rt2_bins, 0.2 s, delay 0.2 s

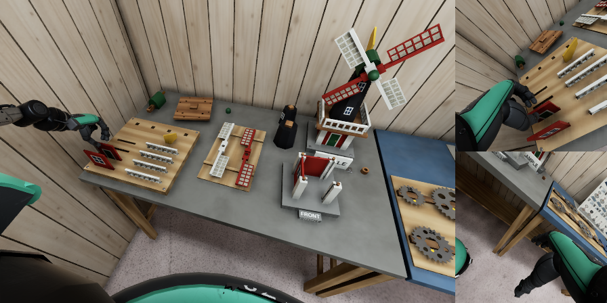R 115 -449 797, 1 1 -100, 100 0 1, 96, tips 15 -12 123, 21 106 124, 4 106 125, -13 107 122, -28 104 102. L 415 596 943, 0 0 -100, -100 0 0, 17, tips 15 -31 124, 24 -63 125, 6 -63 125, -10 -41 66, -21 -39 60. Base. Head 17 49. Camera 79 24 1455, 62 19 -76, 30 -96 0

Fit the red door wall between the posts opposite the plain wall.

0 128 128 128 128 128 128 0 128 128 128 128 128 128 128 128 128 128 128 128 128 128 128 128 128 127 128 128 128 209 128 128 128 128 128 128 128 128 128 128 128 128 128 128 128 128 128 128 128 128
